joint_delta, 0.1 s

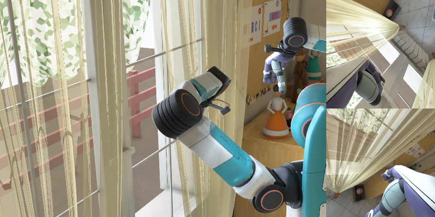R joints 145 22 -87 94 -73 98 -106, 382 10 1525, 0 0 -100, 100 0 0, 93, tips 15 -10 122, 21 103 119, 4 105 123, -13 105 119, -28 101 98. L joints 7 134 23 124 105 -93 -3, 312 376 1407, -23 80 -55, -77 19 60, 0, tips 22 -45 80, 18 -49 119, 6 -37 87, -9 -31 78, -20 -32 71. Torso joints 540. Camera -1056 698 1976, 93 -19 -32, -22 -98 -4

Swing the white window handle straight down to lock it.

L479505483530464494455500t499500500i500500500m500500500r500500500l500500500
